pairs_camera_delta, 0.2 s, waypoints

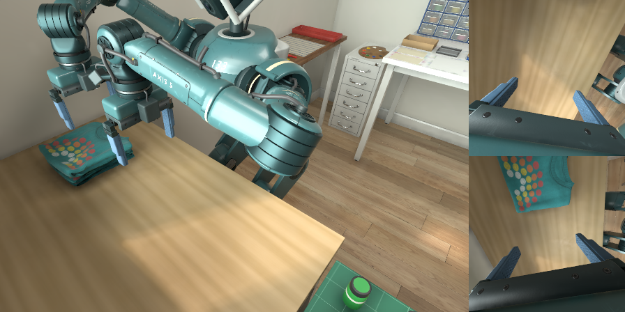R -341 -105 689, -1 76 65, 63 -50 59, 110. L -181 -24 591, -1 77 64, 63 -49 60, 110. Base. Camera 1390, 0 -77 -64

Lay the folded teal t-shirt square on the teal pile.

done
